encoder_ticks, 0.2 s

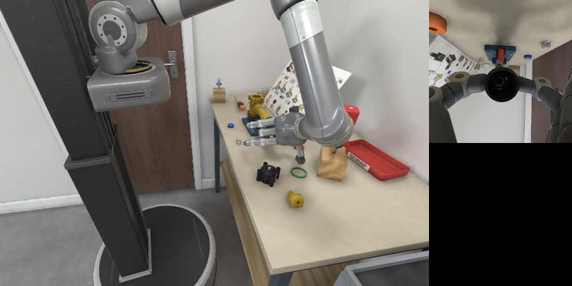R joints 13 66 -33 98 35 112 62, 510 -110 916, 10 84 -54, -99 11 0, 33, tips 0 -28 157, 30 108 170, 0 28 159, -30 94 177. Torso joints 860. Base. Camera 124 -681 1295, 22 81 -54, 96 -28 -1
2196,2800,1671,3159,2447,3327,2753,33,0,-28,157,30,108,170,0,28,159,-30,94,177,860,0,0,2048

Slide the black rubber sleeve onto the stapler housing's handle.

2182,2798,1672,3171,2461,3320,2756,18,0,-3,143,30,108,170,0,-13,132,-30,94,177,860,0,0,2048
